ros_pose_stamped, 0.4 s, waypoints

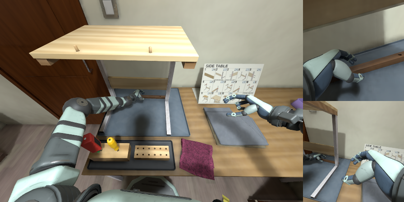R 415 -276 301, 21 70 -68, 98 -11 19, 50, tips 13 8 105, 20 71 105, 5 70 105, -9 34 56. L 714 131 29, 38 -54 -75, -93 -25 -29, 42, tips 12 -12 105, 20 -66 106, 5 -66 105, -8 -34 55. Base. Head 6 48. Camera 132 6 620, 67 7 -74, 10 -100 0
right_pose: {position: {x: 0.4153, y: -0.2764, z: 0.3006}, orientation: {x: -0.658, y: -0.639, z: -0.347, w: 0.195}}
right_gripper: {position: 0.0498}
right_thumb: {thumb_x: 0.0126, thumb_y: 0.0080, thumb_z: 0.1045}
right_index: {index_x: 0.0197, index_y: 0.0706, index_z: 0.1048}
right_middle: {middle_x: 0.0049, middle_y: 0.0701, middle_z: 0.1054}
right_ring: {ring_x: -0.0085, ring_y: 0.0336, ring_z: 0.0560}
left_pose: {position: {x: 0.7138, y: 0.1310, z: 0.0287}, orientation: {x: 0.712, y: -0.606, z: 0.343, w: 0.091}}
left_gripper: {position: 0.0418}
left_thumb: {thumb_x: 0.0124, thumb_y: -0.0119, thumb_z: 0.1048}
left_index: {index_x: 0.0199, index_y: -0.0664, index_z: 0.1056}
left_middle: {middle_x: 0.0050, middle_y: -0.0662, middle_z: 0.1050}
left_ring: {ring_x: -0.0085, ring_y: -0.0336, ring_z: 0.0553}
base: {forward: 0.0000, left: 0.0000, turn_left: 0.000}
head: {pan: 0.097, tilt: 0.835}

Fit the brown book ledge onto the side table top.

right_pose: {position: {x: 0.4153, y: -0.2763, z: 0.3007}, orientation: {x: -0.658, y: -0.639, z: -0.347, w: 0.195}}
right_gripper: {position: 0.0499}
right_thumb: {thumb_x: 0.0129, thumb_y: 0.0086, thumb_z: 0.1047}
right_index: {index_x: 0.0196, index_y: 0.0706, index_z: 0.1048}
right_middle: {middle_x: 0.0049, middle_y: 0.0703, middle_z: 0.1055}
right_ring: {ring_x: -0.0085, ring_y: 0.0336, ring_z: 0.0562}
left_pose: {position: {x: 0.7195, y: 0.1318, z: 0.0200}, orientation: {x: 0.711, y: -0.623, z: 0.307, w: 0.113}}
left_gripper: {position: 0.0422}
left_middle: {middle_x: 0.0056, middle_y: -0.0658, middle_z: 0.1050}
left_ring: {ring_x: -0.0085, ring_y: -0.0336, ring_z: 0.0552}
base: {forward: 0.0000, left: -0.0001, turn_left: 0.000}
